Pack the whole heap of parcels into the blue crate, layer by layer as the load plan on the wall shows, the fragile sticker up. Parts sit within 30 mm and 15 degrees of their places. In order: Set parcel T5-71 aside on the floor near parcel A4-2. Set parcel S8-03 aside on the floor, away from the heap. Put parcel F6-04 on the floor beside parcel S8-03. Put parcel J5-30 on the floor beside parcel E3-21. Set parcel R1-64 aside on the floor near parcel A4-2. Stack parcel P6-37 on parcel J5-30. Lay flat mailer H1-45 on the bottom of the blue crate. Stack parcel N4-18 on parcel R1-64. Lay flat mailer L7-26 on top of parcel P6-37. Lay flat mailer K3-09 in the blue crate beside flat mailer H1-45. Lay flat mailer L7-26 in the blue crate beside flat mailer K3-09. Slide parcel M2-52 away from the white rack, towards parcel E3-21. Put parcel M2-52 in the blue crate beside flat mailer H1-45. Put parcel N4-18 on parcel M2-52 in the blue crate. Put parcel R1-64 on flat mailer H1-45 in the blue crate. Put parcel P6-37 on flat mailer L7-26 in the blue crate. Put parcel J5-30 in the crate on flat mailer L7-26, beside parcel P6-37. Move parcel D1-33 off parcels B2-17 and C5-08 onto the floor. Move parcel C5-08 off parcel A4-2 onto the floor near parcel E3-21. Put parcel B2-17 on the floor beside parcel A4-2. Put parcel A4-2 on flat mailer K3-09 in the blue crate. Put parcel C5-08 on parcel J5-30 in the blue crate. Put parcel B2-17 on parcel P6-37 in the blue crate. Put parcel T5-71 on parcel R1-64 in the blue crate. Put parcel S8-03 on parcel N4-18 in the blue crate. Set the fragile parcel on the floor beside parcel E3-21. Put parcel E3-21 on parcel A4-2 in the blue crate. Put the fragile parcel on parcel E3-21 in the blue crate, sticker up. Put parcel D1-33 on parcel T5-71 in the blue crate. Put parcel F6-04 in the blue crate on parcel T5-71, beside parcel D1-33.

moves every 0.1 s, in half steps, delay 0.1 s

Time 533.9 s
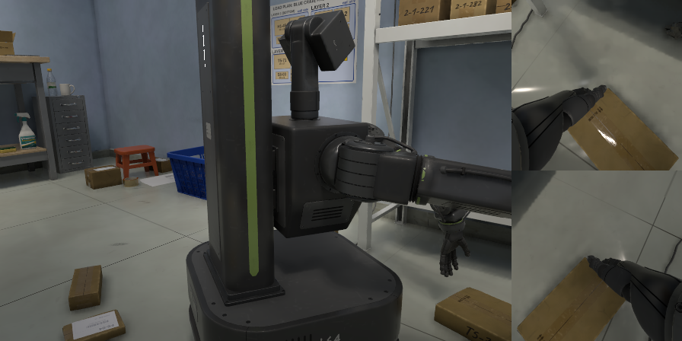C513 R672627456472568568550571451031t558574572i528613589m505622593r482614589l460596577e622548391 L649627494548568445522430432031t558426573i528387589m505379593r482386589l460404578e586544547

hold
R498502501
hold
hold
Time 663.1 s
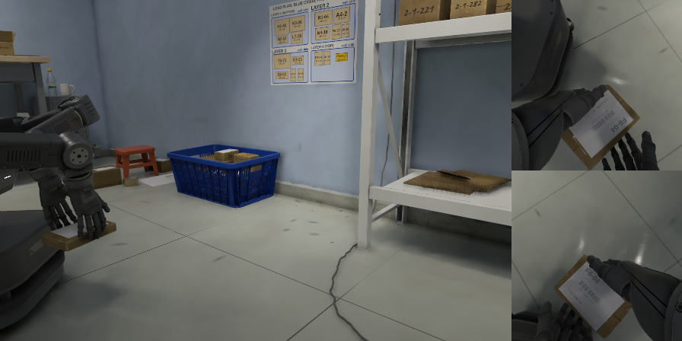C513 R386576483439561551562577482023t558574573i527605594m505613599r483606595l462590582e343522414 L382577486573562472546424454023t558426573i526394594m505386600r483393595l462410583e360516556

Lm500506503 B504505503
B507509505
B510514508
Li499507505 B513518510
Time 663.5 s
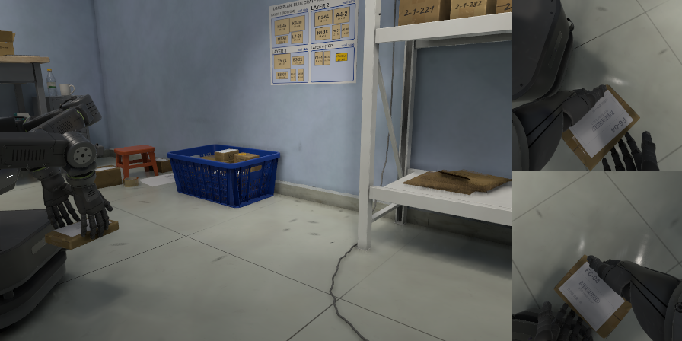C513 R388576486439561550562577483023t558574573i527606594m505613599r483606595l462590582e345522416 L383577488574562472546424454023t558426573i526394594m505387599r483393595l462410583e361516559

Lr501507504 B516522512
B519526515
Ri499495502r501493505 B522530517
Rm500496503 Li499508504 B525534519
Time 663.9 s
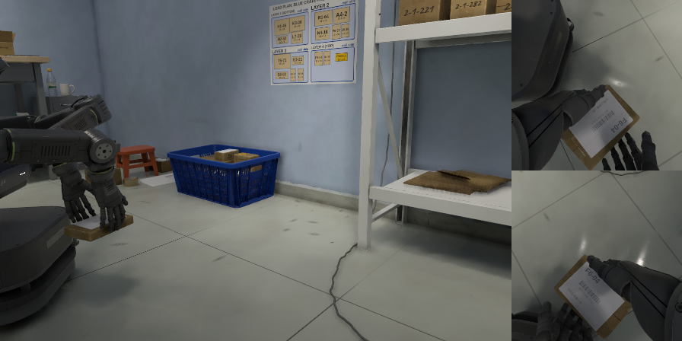C513 R395576499437561548563577485023t558574573i527606594m505613599r483606595l462590582e354522428 L390577501575562475548424456023t558426573i526394594m505387599r483393595l462410583e366516571

B527537521
B529540523
Rr502491505 B531544525
Ri500495504 B534547526
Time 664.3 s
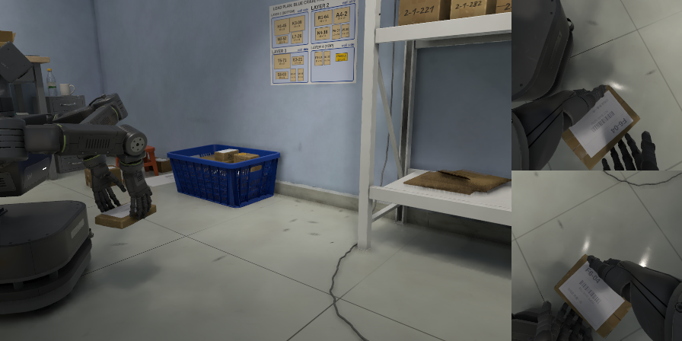C513 R406576522434561544563577489024t558574573i526606593m505614599r483607595l462590582e370522449 L402577524576562480550424459022t558426573i526395594m505387600r483394595l462410583e373516592

Lm500505503 B536550528
Rm500494503 B537552529
B538555531
L506498500498498494500i499507503 B540557532
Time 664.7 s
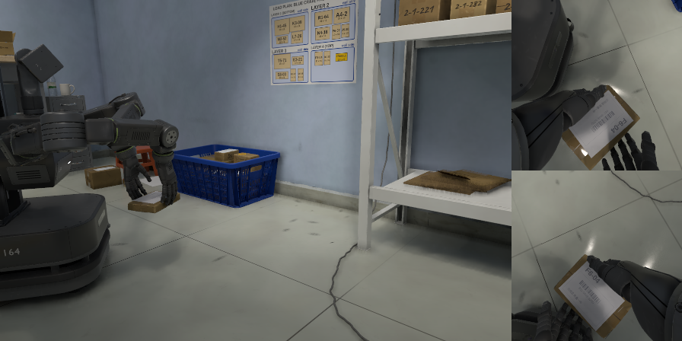C513 R420577554431561539564577494024t558574573i526606594m505614599r483607595l462590582e389522478 L415577556577562486554424463023t558426573i527394594m505387599r483394595l462410583e380516621

B542559533
Rr501491505 B543560534
Ri499494503 Li499506504 B543561534
Rm500495503 Lm500504503 B544562535
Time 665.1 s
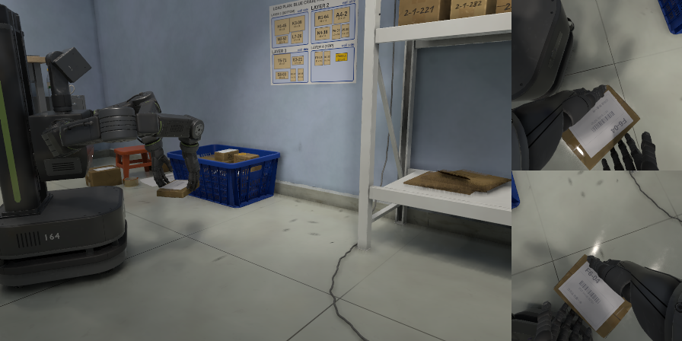C513 R431576594427561532564577500023t558574573i527606594m505613599r483607595l462590582e408522515 L426577595579561494557424468022t558426573i526395594m505387599r483394595l462410583e386516656

B545563535
B545564536
B545564536
Lr500507504 B544564536
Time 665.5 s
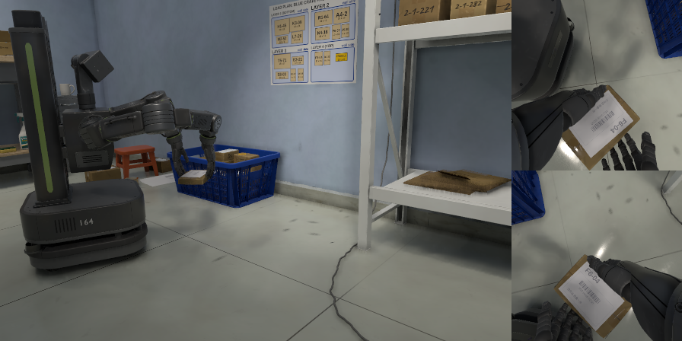C513 R440577637425561524564577507023t558574573i526605594m505613599r483607595l462590582e425522556 L435577638579561502560424474023t558426573i526394594m505387600r483393595l462410583e389516695

Ri500495503 B544563535
Rr502491504 B544562535
B543561534
B542560533
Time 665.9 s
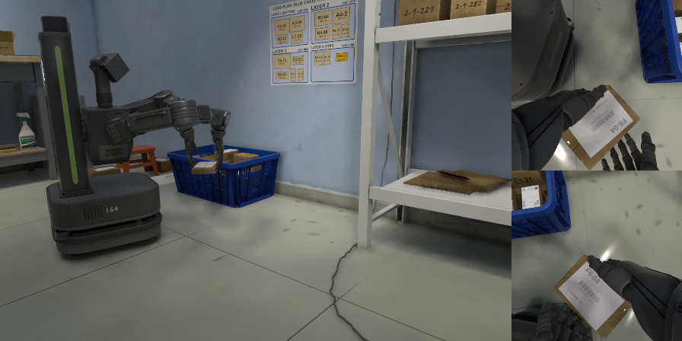C513 R444576681422561516563577513023t558574573i527606594m505613599r483607595l462590582e438522599 L439577681578561510562424481023t558426573i526394594m505387600r483393595l462410583e387516733

Lm500505502 B541559532
Rm500496503r501491505 B540556532
Ll500500499 B539554531
B537551529
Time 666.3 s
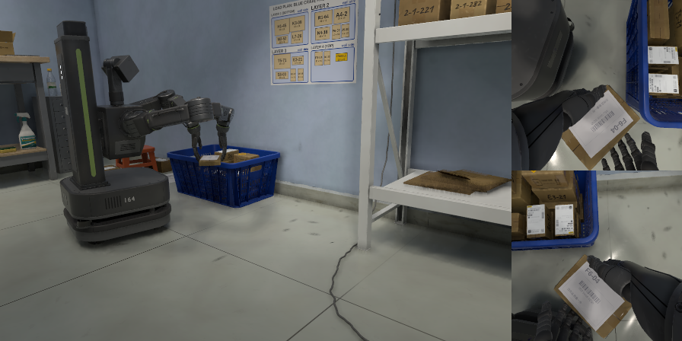C513 R444576722421561509561577519023t558574573i527606594m505613599r483606595l462590582e445522640 L439577722577561517564424487023t558426573i526394594m505387599r483393595l462410583e382516769

Ll500499499 B535549527
Ri499495504 Ll500499500 B533546526
Lm500505503 B531543524
Rr501491506 B528540522
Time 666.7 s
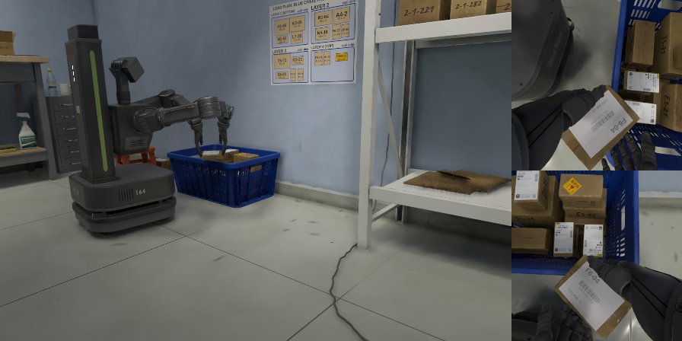C513 R441576757421561502560577524024t558574573i527606594m505613600r483606595l462590582e449522675 L435577757575561524564424492023t558426573i526394594m505387599r483393595l462410582e375516798

Ri499495503 B526536520
B523532519
Lr501507504 B521529517
Rm500495503 Lm500505504 B518525514
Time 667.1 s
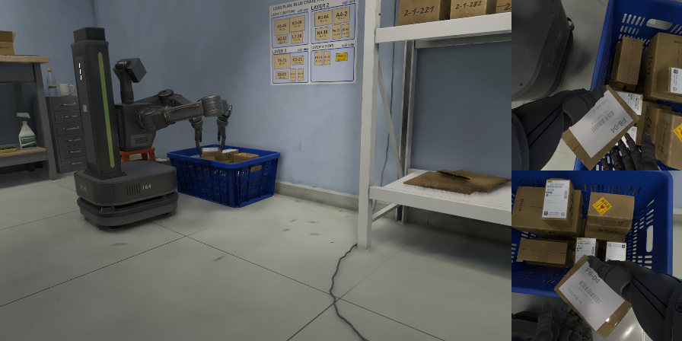C513 R436576783421561498558577528024t558574573i526606594m505613600r483607595l462590582e449522702 L431577782574561528565424496023t558426573i526394594m505387599r483393595l462409582e368516820

B515521511
Li499507505 B512516509
Lm500505503 B510512507
Rm500495502 B507508505
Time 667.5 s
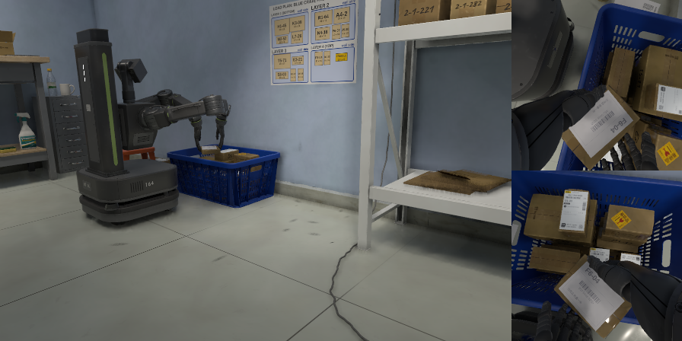C513 R433576798421561495557577530024t558574573i526606594m505613600r483607595l462590582e449522717 L428577797573561531565424498023t558426573i526394594m505387600r483393595l462410582e364516833

B503504503
Ri499494502 Li499507504
hold
Rr502490505
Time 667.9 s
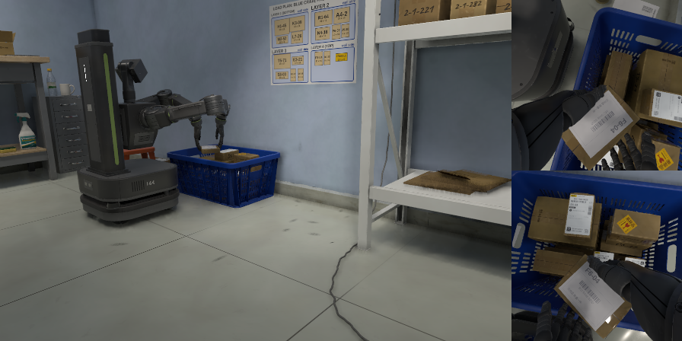C513 R432576802421561494557576530023t558574573i526606594m505613599r483607595l462590582e449522722 L427577801572561532565424499023t558426573i526394595m505387600r483393595l462410582e362516836

Li499507503
Ri500495503
Rm500496503
hold
Ri500496504 Lr500507504
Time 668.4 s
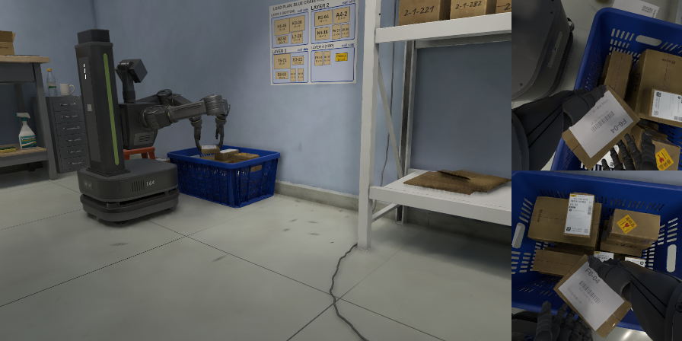C513 R432576802421561494557577530023t558574573i526605594m505613599r483606595l462590582e449522721 L427577801572561532565424499023t558426573i527395594m505387600r483393595l462410582e363516836

hold
Rr502491505
Li499506504
hold
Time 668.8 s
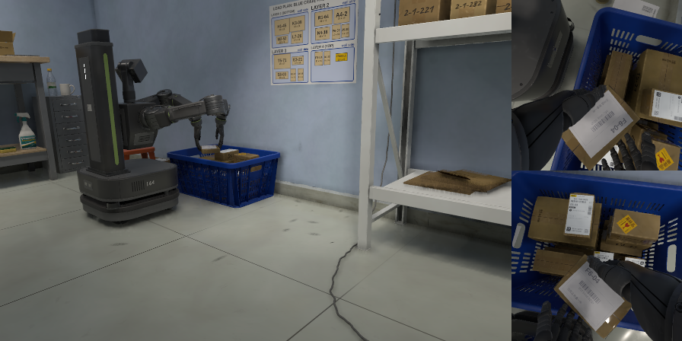C513 R432576802421561494557576530024t558574573i527606594m505613599r483607595l462590582e449522721 L427577801572561532565424499023t558426573i526394594m505387600r483393595l462410582e362516836

Lm499505502
Ri499495503r501491505
R489500506499502504500 L506498511501504496500
R489500518499508504500i499494502 L504500526501508496500
R489502544499518504500m500496503 L503500554501518496500
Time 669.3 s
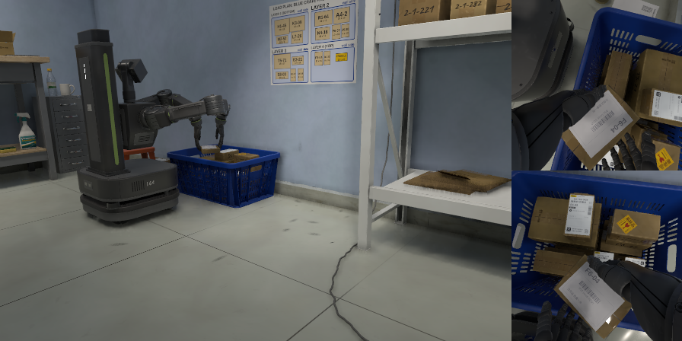C513 R432576802421561495557576530023t558574573i526606594m505613599r483607595l462590582e449522722 L427577801573562531565424498023t558426573i526394594m504387599r483393595l462410582e362516836

R488502570499528504500 L503502583501530496500m500505503
R487504593499538504500 L501502609501540496500e438498586
R486504608499544504500 L500504626500546494500r500508504e426486588
R484506617499550504500i499495503 L499504635500548494500i499507504m500504504e419488586
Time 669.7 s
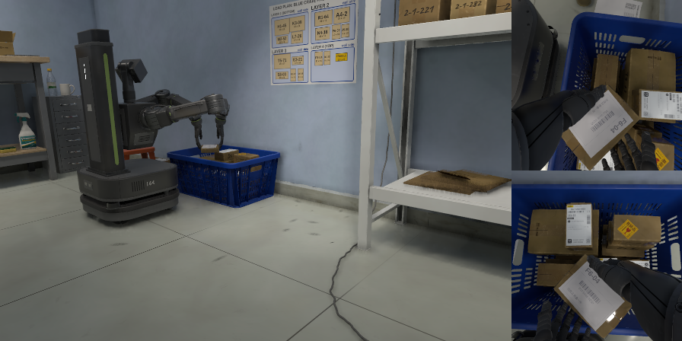C513 R432577813421561506561577521023t558574573i526605594m505613600r483607595l462590582e449522728 L427577813576562519564424489023t558426573i526394594m504387599r483393595l462410582e357516845

R484504621501552504500 L500504637500550494500
R483504624501552504500 L500504639501552496500
R483504626501552504500i500495504 L500504639501552496500m500505503
R481504627501552504500 L500504639501552496500r501507504
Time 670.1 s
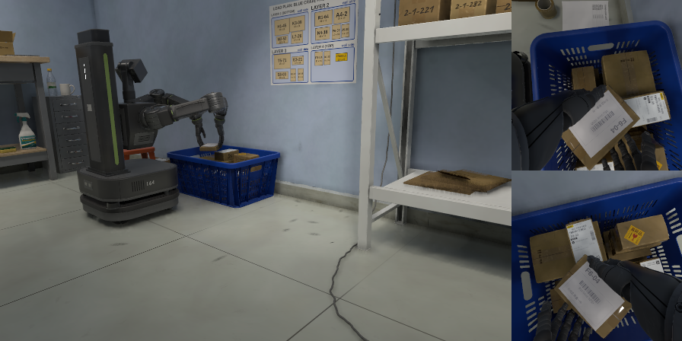C513 R431578832425561526564577504024t558574573i526606593m505614600r483607595l462590582e448520742 L426578833579562498559424473023t558426573i526394594m504386600r483394595l462410582e345515858

R482506628503552503500e464494607 L500504639500550494500
R480504629503552503500 L500504639498550494500i500507504
R480504629503552503500m500495502 L502504639498550494500
R481504627503550503500 L501506635498550494500m500505502
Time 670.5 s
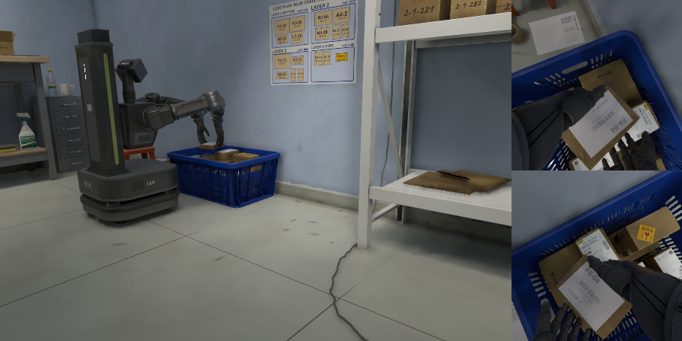C513 R431579851435561545563577487024t558574573i526606594m505613600r483606595l462590582e443519758 L426579853576561477550424458023t558426573i527394594m505387600r483394595l462410582e334520867

R482506622503548503500 L503508628500548494500
R483522605505542503500 L502522607500542494500m500505502r500507504
R483544582505532503500 L503544579499532496500
R487564555505522503500 L503564547499520496500i499506503r500506504
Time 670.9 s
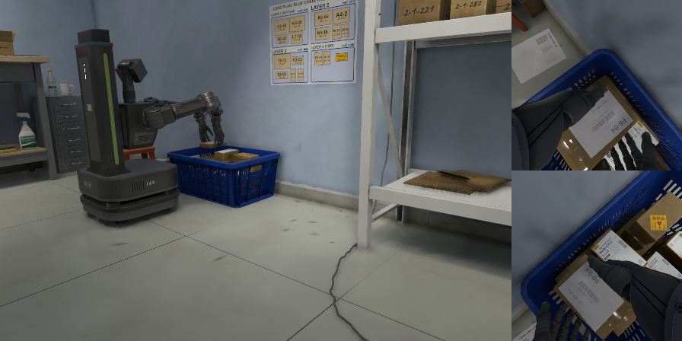C513 R430581869448561559558577472023t558574573i526606594m505612599r483606595l462590582e435520774 L426581872568561460537423448022t558426573i527395594m505388599r483394595l462410582e330527870

R489576531m500497502 L503576522m500504502
R491572518 L504574507
R492564509i500496502 L504566499
R491554505503500501500 L504554494m500503503
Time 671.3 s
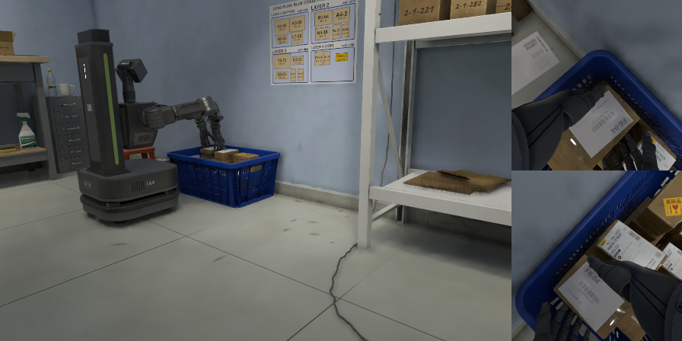C513 R429592874452561563556577469023t558574573i526605595m505613599r483606595l462590582e431527780 L425592877566561456534424445022t558426573i527395594m505388599r483394595l462410582e331534871

R492544503r502492504 L504544492i499505503
R493530504 L506530492
hold
Ri499496502r501493504 L504508492r500506503
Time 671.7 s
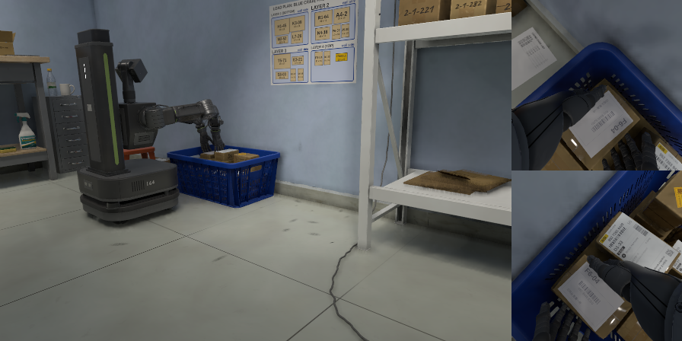C513 R429599874452561563556576468023t558574573i527605594m505613599r483606595l462590582e430531781 L425599877566561456534424445023t558426573i526395594m505387600r483394595l462410582e331538870

Rm500498502 Li499505503
Ri499497502 Lm500503502
hold
Ri499499501m500499501r501495503l500501499 Li499502502m500501500r500503502l500499499
Ri500501500m500501499r500497502l499502499 L502500493i500501501m500499499r500501501l499498499
R494500502l499501499 L501500496m500500499l500499499
R496500501i500504497m500505496r500501500l499503498 L496500501i500498499m500496497r499498499l499497498
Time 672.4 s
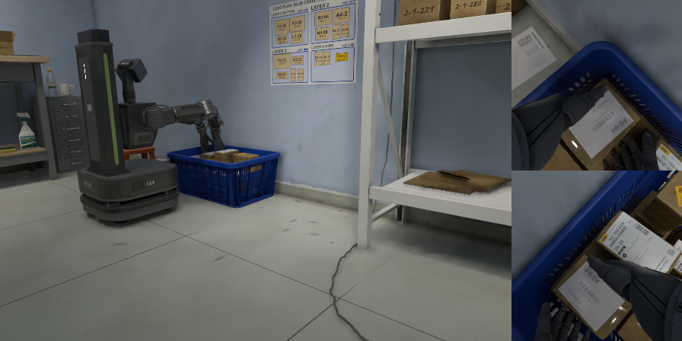C513 R429599874452561563556576468024t558574573i526606594m505614600r483606595l462591581e430532782 L425599877566561456534424445023t558426573i527394594m505386599r483393595l462408581e331539870

R497500499i500502499m500503498r500499501l500501499 L491500505i499499500m500498498r499499500l500500499
R499500498i501506495m500507495r499504497l499504497 L488498508i500494496m500493495r499494496l499496497
R501498497i500501499m500502498r500502499l500500499 L485498511i500498498m500497498r500498498l500500499
R503494497i501503497m499506495r499506496l499502498 L489492510i501496496m500493495r500495496l499497498
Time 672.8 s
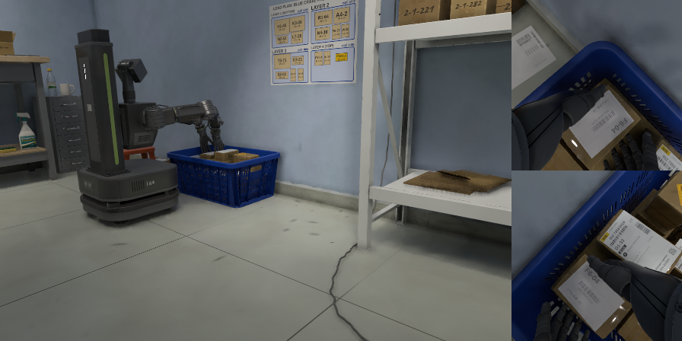C513 R429599874452560563556577469027t558574573i527610592m505617597r483608594l461594580e430532781 L425599878566560455533423446026t558426573i526391593m505384597r482390594l461407580e330539871

R503486497m499506494r499504497 L492486507m499493495r500497497
R501464497m499507494 L497464503m500497498
R499438498i500501499m500503498 L498438501m500501500
R499410498m500499501r500501499 L498410501m500502501
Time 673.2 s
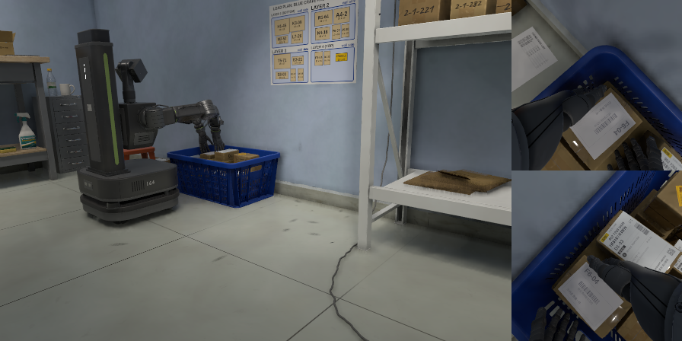C513 R429598874452560564555577469032t558574573i528613589m504623592r482614590l460596578e431531781 L423598879566560455533423446032t558426573i527387589m505376592r482386590l460404578e329539872

R499390498e498442488 L499390498i500499499r500499499
R499380496e496436487 L497380497
R495380491i500501499m500501499r500501499l500501499 L493380492i500498499m500499499r500499499l500499499
R488402470i500502499r500501498l500502499 L478402480501502502500r500499499
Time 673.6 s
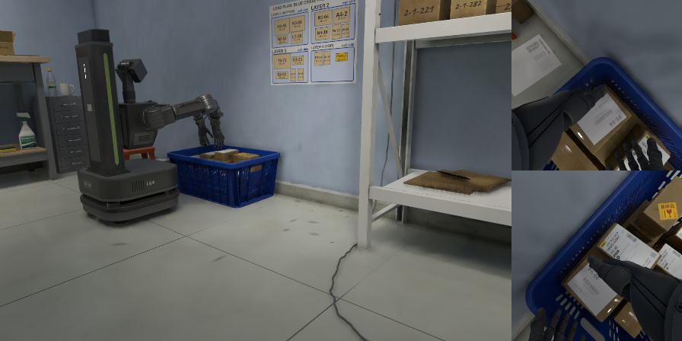C513 R429583873452560564556577469031t558574573i528613588m504622593r482615589l460596578e431523779 L423583879566560455533423446031t558426573i527386588m505378593r482385589l460404578e327532872

R477432444499500498500i500501499m500501500r500501499l500501499 L459430461i500499499m500498499r500499499l500499499
R465458415497500497500i500502498m500502498r500503497l500502498 L438458441503502503500i500499498m500497498r500498498l500498498
R455476391 L420476426503500503500i501498497m500497498r500497498l499498498
R450486376494498496500i501503497m500503497r500503497l499503497 L408486415504500505500i501496496m500498497r499497497l499498497
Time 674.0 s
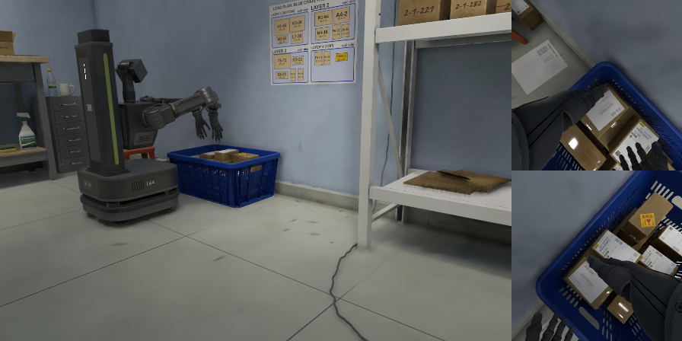C513 R427570867452560564556577469033t558574573i528615587m504624592r482616587l460597577e433513772 L418570875566561455533423445033t558426573i527386588m505376591r482384587l460402576e322525873

R447490366494498496500i500501499m500501499r500501499l500501499e524444401 L402490409504502505500i501494494m500497497r499497497l499498497
R443492363494498496500i501503497m500503496r500503497l499502497e517446401 L399492405504502505500m500497496r500498497e423462505
R443492361494498496500i500502498m500501498r500502498l500501499e512452403 L397492406504502505500i500496495m500495494r500497496l499496495e428456499
R443494361494498496500i500503496m500504495r499503496l499503497e510458404 L396492404504502507500
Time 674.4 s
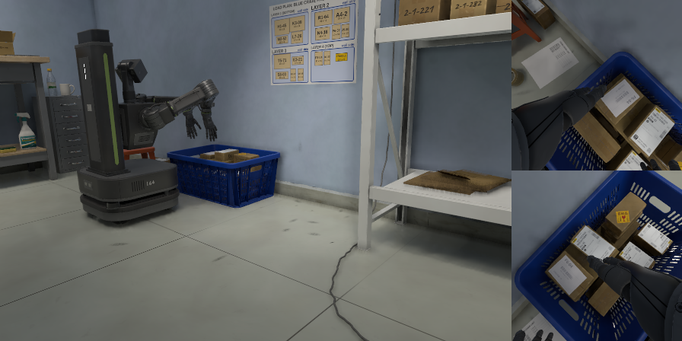C513 R419568848454563563558575468036t558574573i528618584m504626589r481619585l460600574e437504757 L404568862565563457535425443036t558426573i528382584m505374589r481380584l460401575e309520876

R443494363492498496500i500500499m500501499r500500499l500501499e506466405 L396494404504502507500i500497496m500496495r500497497l499496495
R447494366492498496500i500503496m500504496r499503496l499502497e503472408 L399494407504502507500i501497496m500496495r500498498
R448494370i500501500m501500500r500501500l500499500e500478411 L405494412i501497495r500498498l500498497e450466489
R455494391495498497500i501503497m500503497r500503497l499502497 L420494426502502506500e462464487
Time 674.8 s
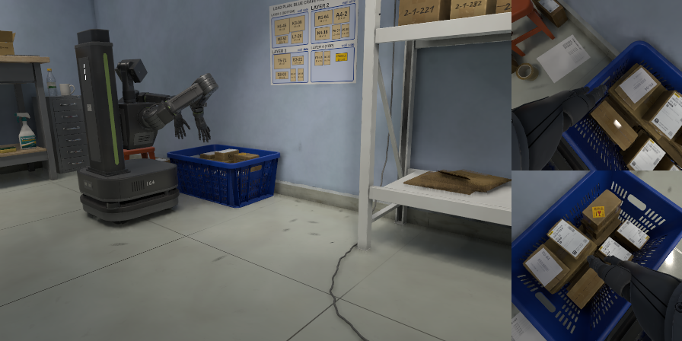C513 R410567827456566561560572466039t558574573i528620581m504629585r481621582l459602571e438497742 L388567848563566459537428441038t558426573i528380582m505371585r481376579l459397571e299514875

R466496417l500502498 L439496443e473470488
R478498446497498499500 L460500463
R488500470497498499500 L478500480
L490500491501500502500
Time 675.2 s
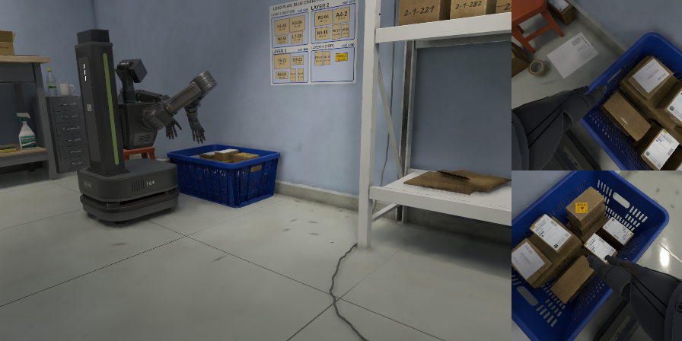C513 R405566813456567560561571465041t558574573i529623578m505632582r481624579l459604568e438495731 L378566838561568459538429440040t558426573i529379581m505368582r481376578l459398572e294510873

hold
hold
hold
hold
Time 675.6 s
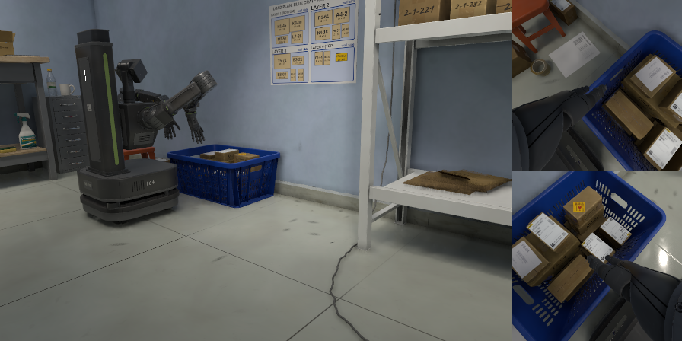C513 R404566811456568559562570465041t558574573i529623578m505632582r481624579l459604569e438495730 L376567837561568459538430440040t558426573i529379581m505368582r481376578l459398572e293509873

hold
hold
L499500498
hold
